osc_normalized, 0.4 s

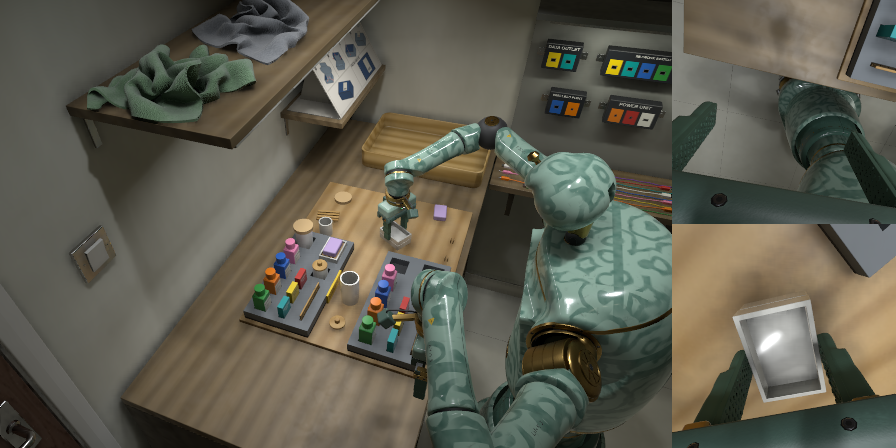R 530 -268 50, 0 -1 -100, 51 86 -1, 56. L 319 266 230, 0 0 -100, 0 -100 0, 110. Base. Camera 267 797 1058, 29 -68 -67, -93 -37 -3

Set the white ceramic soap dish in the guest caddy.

[-0.217, 0.223, 0.317, -0.002, 0.001, -0.412, 0.08, 0.000, 0.000, 0.000, 0.000, 0.000, 0.000, -1.00, 0.000, 0.000, 0.000]
